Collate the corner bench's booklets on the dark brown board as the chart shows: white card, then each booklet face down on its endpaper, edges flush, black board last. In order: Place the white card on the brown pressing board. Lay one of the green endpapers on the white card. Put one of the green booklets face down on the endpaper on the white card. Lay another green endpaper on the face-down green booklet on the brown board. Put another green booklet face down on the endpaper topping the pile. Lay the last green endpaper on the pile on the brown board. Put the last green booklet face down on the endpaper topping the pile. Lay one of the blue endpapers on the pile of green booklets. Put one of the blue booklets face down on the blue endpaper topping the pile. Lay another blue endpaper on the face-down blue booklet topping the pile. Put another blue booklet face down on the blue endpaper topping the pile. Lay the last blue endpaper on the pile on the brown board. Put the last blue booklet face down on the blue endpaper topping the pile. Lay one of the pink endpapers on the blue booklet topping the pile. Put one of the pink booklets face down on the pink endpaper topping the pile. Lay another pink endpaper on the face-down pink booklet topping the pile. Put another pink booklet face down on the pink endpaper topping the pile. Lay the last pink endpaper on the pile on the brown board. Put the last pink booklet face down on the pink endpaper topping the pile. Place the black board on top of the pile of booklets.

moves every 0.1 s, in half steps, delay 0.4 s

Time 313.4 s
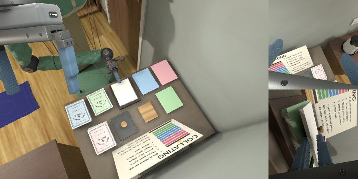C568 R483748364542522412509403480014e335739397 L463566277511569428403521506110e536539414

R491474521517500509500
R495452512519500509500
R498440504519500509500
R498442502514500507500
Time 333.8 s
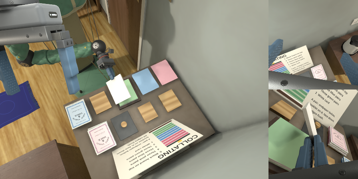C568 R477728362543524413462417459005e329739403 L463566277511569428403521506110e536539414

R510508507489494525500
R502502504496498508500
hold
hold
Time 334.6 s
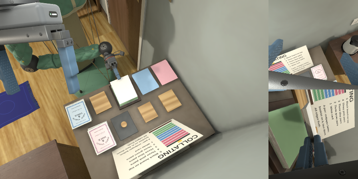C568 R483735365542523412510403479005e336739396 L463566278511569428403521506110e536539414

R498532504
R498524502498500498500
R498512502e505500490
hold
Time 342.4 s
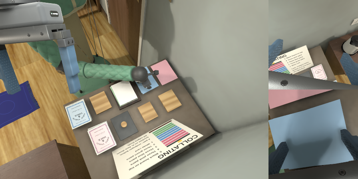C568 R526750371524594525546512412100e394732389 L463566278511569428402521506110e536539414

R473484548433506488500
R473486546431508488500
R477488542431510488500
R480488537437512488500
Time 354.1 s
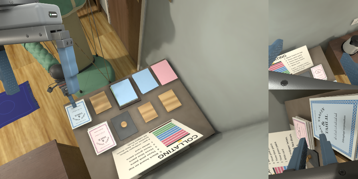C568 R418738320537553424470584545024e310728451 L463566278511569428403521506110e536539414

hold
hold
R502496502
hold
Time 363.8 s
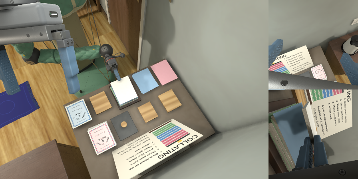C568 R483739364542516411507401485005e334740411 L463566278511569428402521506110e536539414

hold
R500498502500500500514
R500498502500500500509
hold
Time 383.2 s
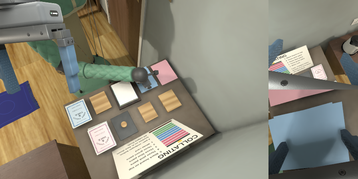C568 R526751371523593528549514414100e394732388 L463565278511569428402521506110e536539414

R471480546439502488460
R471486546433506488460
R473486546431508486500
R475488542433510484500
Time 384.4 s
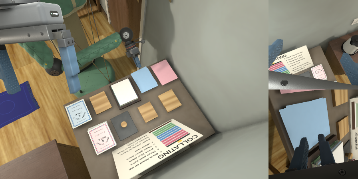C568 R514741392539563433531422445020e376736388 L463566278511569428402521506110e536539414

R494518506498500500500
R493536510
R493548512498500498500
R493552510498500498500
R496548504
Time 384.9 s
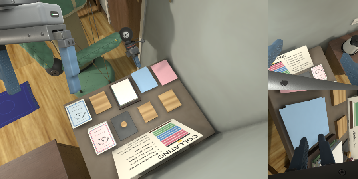C568 R513743392539563433531422445020e376736389 L463566278511569428402521506110e536539414

R500534496
R505520488
R507506484
R505492488
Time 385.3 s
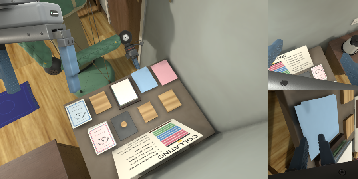C568 R513754394539562431531421447020e373737390 L463565278511569428402521506110e536539414

R500482496
R498480500e509498489
R496482502e509498489
R498488500
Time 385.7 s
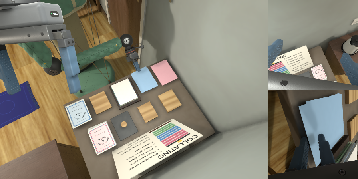C568 R514756391539562432531421447020e374737389 L463566278511569428402521506110e536539414

R498494502
hold
R498498502500500500480
hold
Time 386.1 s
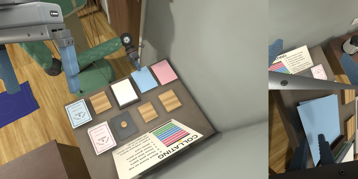C568 R514753391539562432531421447020e374737388 L463566278511569428402521506110e536539414

hold
hold
hold
hold
R500474496488500493500
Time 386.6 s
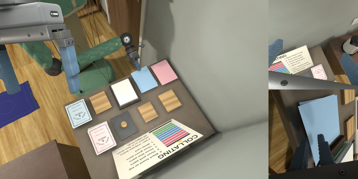C568 R514753391539562432531421446001e374737388 L463566278511569428402521506110e536539414

R503448490475500486500
R507432486467500482500
R509424483465500480500
R509418483463500478500e519484455
R507416484463500478500e521482451
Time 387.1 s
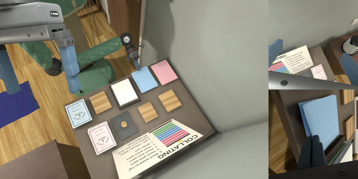C568 R514750391541557428528418451001e375736386 L463566278511569428402521506110e536539414

R507420484469500482500
R501428484475500487500
R478440475486502493500
R452452463494504496500e467494460
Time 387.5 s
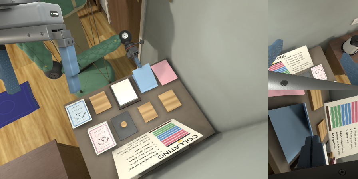C568 R516734387547530417515405474001e378734378 L463565278511569428402521506110e536539414

R423464449498504498500e441496452
R406476442500506500500e421494451
R396488436506506504500e409494455
R402498438512506505500e412492463
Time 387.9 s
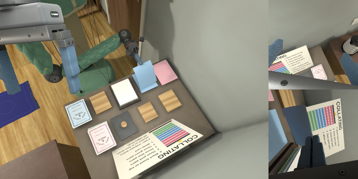C568 R516722383549515414508401487001e378732374 L463566278511569428402521506110e536539414

R415506447514506507500e422494473
R431504458514506507500e439492480
R461502478510504505500
hold
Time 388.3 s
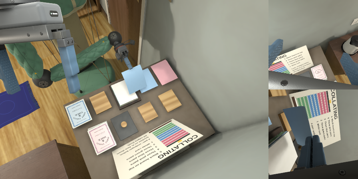C568 R498717372546517413508401486001e362731364 L463565278511569428402521506110e536539414

hold
hold
hold
hold
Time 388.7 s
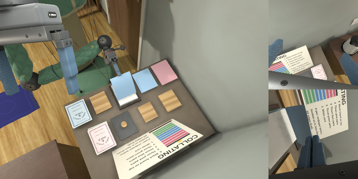C568 R484718362542528414512404475001e349730360 L463566277511569428403521506110e536539414

hold
R500496504
hold
hold
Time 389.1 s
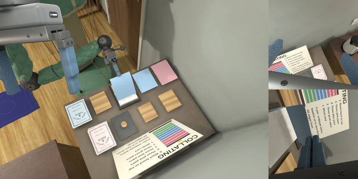C568 R484718362542528413512404475001e349730360 L463566278511569428403521506110e536539414

R500498502
hold
R500510502504500502500
R500534500512500505500
R500556500521500509500
R500568500527500512500
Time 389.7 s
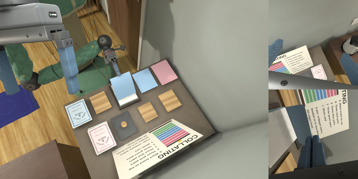C568 R484718362542528413512404475001e349730361 L463566278511569428403521506110e536539414

R498570506533500516500e499508516
R493568516539500520500e501508520
R491560523537500518500
R493544518529500514500
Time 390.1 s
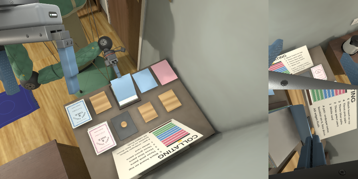C568 R484725362540536416515407467001e348731363 L463566278511569428403521506110e536539414

R495530510523500511500
R496520506516500507500
R498510504508500504500
hold
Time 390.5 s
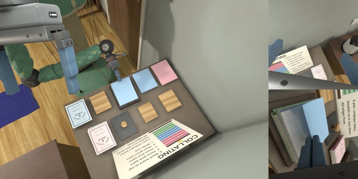C568 R483740365534562430527422444001e347733369 L463566277511569428403521506110e536539414

hold
hold
R500498502502500500514
R500498502502500500513
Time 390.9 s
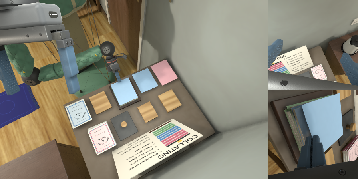C568 R483744365531570436530429437001e347734370 L463566278511569428403521506110e536539414

R498498502500500500500
hold
hold
hold
R498498506
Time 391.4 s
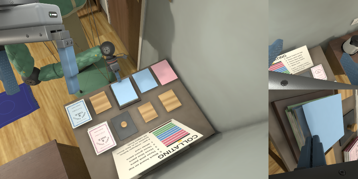C568 R483745365531571437531430436013e347734371 L463566278511569428403521506110e536539414

R497496512
R493496518
R491496519
R493486514498500498500
R498466506494500496500
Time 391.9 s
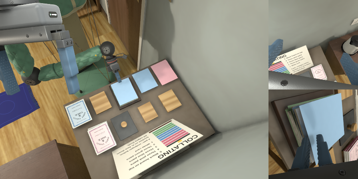C568 R482745366531571436531429436014e346734371 L463566278511569428403521506110e536539414

R500450500490500497500
R502442498488500497500
R502452500490500497500
R500474502
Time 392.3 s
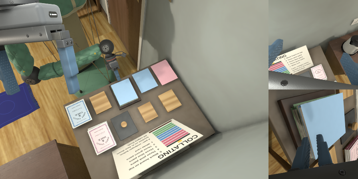C568 R481743369531570436530429437014e346734372 L463566278511569428403521506110e536539414

hold
hold
R483498489507514482510e480502507
R464498476514532465500e454506527
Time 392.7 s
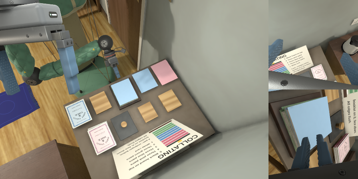C568 R481733368533565431528424442014e348734370 L463566277511569428403521506110e536539414

R450496467519544453500e437510546
R444494463523550443500e427508559
R435496458524554436500
R431496454526558432500
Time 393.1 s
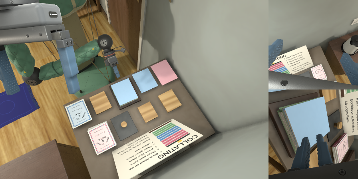C568 R479733366534564431517424438014e343735373 L463566278511569428402521506110e536539414

R429496452528560428500
R429496452528560426500e431498588
R431496452528560428500e441496588
R431496454528558430500e452492593
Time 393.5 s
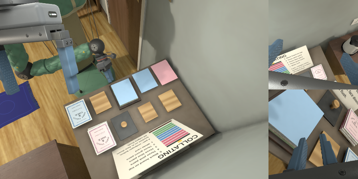C568 R469732359534563430471436429024e331736383 L463566278511569428403521506110e536539414

R433498456528556430500e460490599
R431504454530556428500e468488604
R429510452531558424500e481486613
R425514449531560420500e493484621
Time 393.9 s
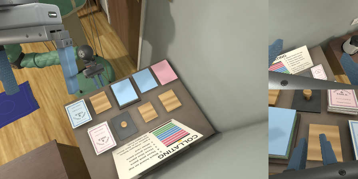C568 R453732347535560428416487448024e312735407 L463566277511569428403521506110e536539414

R425516451531560420500e509484620
R427518450531558422500e527486615
R435518456530552428500e538488598
R442518462526546436500e545490581
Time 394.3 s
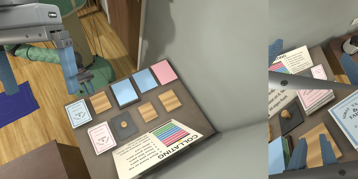C568 R438734337537557427410543489024e306731431 L463566277511569428403521506110e536539414

R452514469521538449500e542494558
R464510476516528461500e536498538
R481504487509516477500
hold
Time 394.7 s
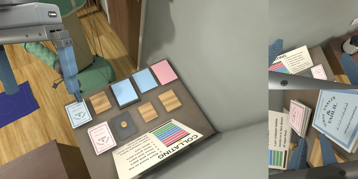C568 R424738326538554425450580533024e310728453 L463566278511569428403521506110e536539414

hold
hold
hold
hold
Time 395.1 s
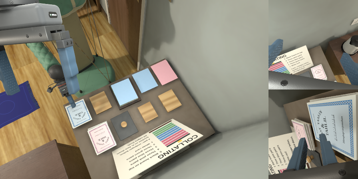C568 R417740322538553424476585547024e314727458 L463566277511569428403521506110e536539414

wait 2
R504512496498498498500
R507530490496498498500
R507538488496498498500
R507536490496498498500
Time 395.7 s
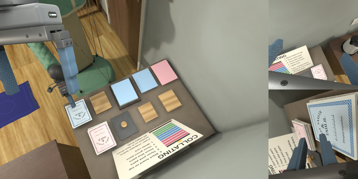C568 R417740322538553424476585547024e315727459 L463566277511569428403521506110e536539414

R504526496e497506484
R500514502e495504488
R495504512e496498500
R489498521e497494512
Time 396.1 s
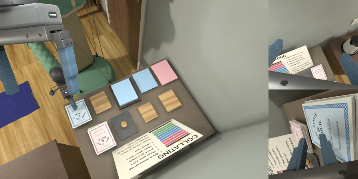C568 R419747319539551423477586545024e315727458 L463566277511569428403521506110e536539414

R488498527e495492518
R487498525e495492516
R493492516e498496506
R497484510e498500500
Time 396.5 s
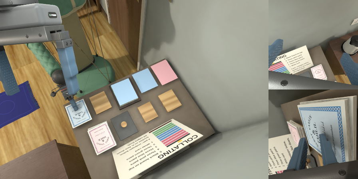C568 R419749320540550423477587544024e314727458 L463566277511569428403521506110e536539414

R489472525e491492515
R477466546e482478537
R470466560
R472470560
